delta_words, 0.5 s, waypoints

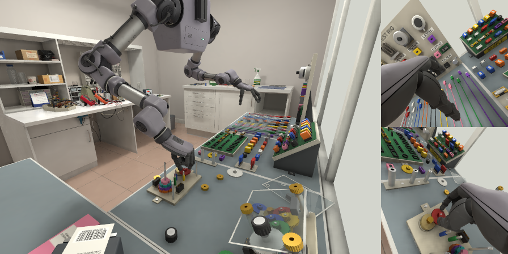R -24 341 559, 7 100 3, 100 -7 -5, 8, tips 15 31 124, 22 63 126, 5 43 74, -11 40 65, -27 37 59. L 381 201 1116, 20 97 -13, -81 24 53, 96, tips 15 12 123, 26 -105 124, 5 -106 125, -16 -106 122, -40 -102 103. Base. Camera 391, 0 31 95, 100 1 0

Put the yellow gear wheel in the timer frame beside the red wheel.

R right 110 up 38 away 153 tipaway 3 ccw 13 tipright 3 close 1t500500500i500499499m500500500r500500500l500500501 L right 0
